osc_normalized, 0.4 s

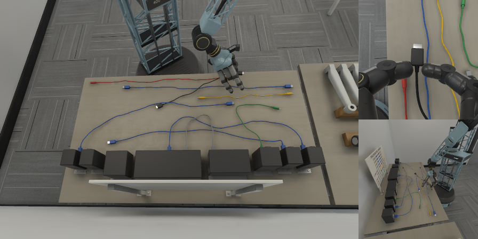R 591 131 87, 47 47 -75, 77 -64 8, 12, tips 0 -20 159, 30 100 175, 0 15 161, -30 95 176. Base. Camera 992 -383 976, -36 14 -92, 53 85 -7

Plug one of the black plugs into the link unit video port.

[0.044, 0.113, -0.012, 0.008, -0.009, -0.028, 1.00, 0.000, -0.017, 0.011, 0.000, -0.006, 0.003, 0.000, 0.020, 0.019, 0.000, -0.013, 0.004, 0.000, 0.000, 0.000]
